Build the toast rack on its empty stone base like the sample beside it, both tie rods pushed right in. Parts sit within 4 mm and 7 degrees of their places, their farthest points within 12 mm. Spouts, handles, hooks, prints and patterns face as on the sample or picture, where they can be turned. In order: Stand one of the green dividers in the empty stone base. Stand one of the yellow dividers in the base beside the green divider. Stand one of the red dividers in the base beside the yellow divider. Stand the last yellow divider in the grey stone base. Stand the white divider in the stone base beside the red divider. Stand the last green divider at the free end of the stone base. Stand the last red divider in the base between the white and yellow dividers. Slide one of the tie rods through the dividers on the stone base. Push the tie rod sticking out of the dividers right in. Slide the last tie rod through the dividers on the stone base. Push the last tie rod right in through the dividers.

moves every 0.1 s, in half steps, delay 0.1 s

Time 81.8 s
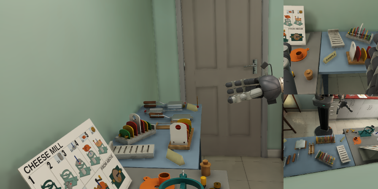C512 R588567520406519527528503596152t500408676i530590678m500590678r470590678e677461527

hold
B505500500
B519500500
B534500500
B542500500
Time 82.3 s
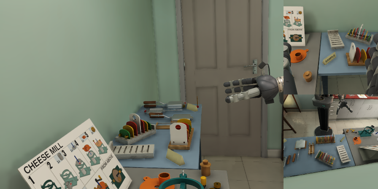C512 R582567524406519527528503596152t500408676i530590678m500590678r470590678e671461531

B540500500
B528500500
hold
hold
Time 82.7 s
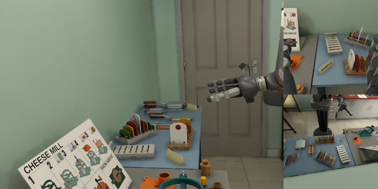C512 R571567532406520527528503596152t500408676i530590678m500590678r470590678e660461538

R505498497t500501500i500498500m500498500r500498500 B500500500
Rt500493496i500501499r500501499
Rt500496497i500500498m500496500r500500498
Rt500498498i500499499m500495501r500499499
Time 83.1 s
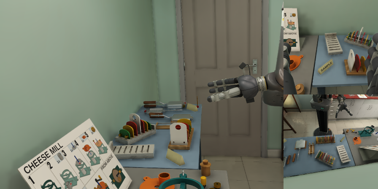C512 R571567532406520527528503596152t500405675i530590678m500588678r470590678e660461538

Ri500497500m500494501r500497500
Rt500503501i500494501m500494501r500494501
Rt500504502i500494501m500494501r500494501
Rt500504501i500494500m500494500r500494500
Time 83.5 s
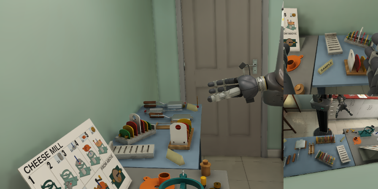C512 R571567532406519527528503596150t500407674i530584678m500580680r470584678e660461538

Rt500504501i500495500m500495500r500495500
Ri500494500m500495500r500494500
Rt500504501i500494500m500494500r500494500
Rt500505501i500494500m500494500r500494500
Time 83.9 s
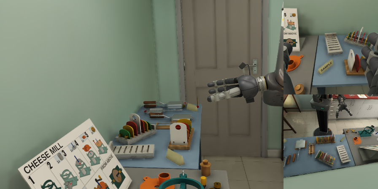C512 R571567532406519527528503596140t500410675i530578678m500574680r470578678e660461538

Rt500505501m500494500
Rt500505501m500494499
R499500503t500506501m500495499
R497500507498502501500t500506500m500495499
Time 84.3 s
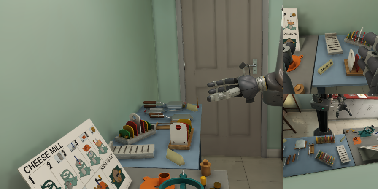C512 R571567532406519527528503596125t500417677i530573678m500565679r470573678e660461538

R497500514497506499500t500506500m500495499
R496500519497510499500t500506500
R493498526496512501500t500508500
R492498532494516502500t500508500
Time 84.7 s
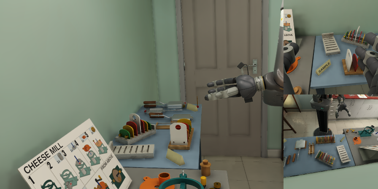C512 R570567536408520533535506594112t500425677i530573678m500561678r470573678e659461539

R491500537492518503500t500508500
R491502544491522501500t500508499
R493502551491524501500t500508499e479500512
R495502557489528502500t500507499
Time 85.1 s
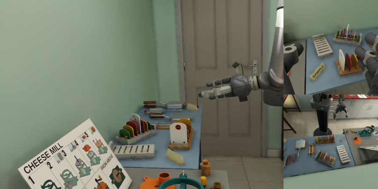C512 R569567546414521546549512586102t500435677i530573678m500560678r470573678e656461540

R495502561488530503500
R499504563488532503500
R503504568487536502500
R506506570485538503500e473500521
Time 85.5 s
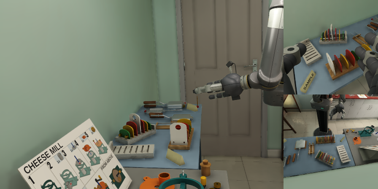C512 R568568560427525564568521570098t500439676i530573678m500560678r470573678e652461542

R510508573484540506500e471500522
R513508573484542506500e473502521
R519510571484544506500e474502522
R525512570483548504500e475502524
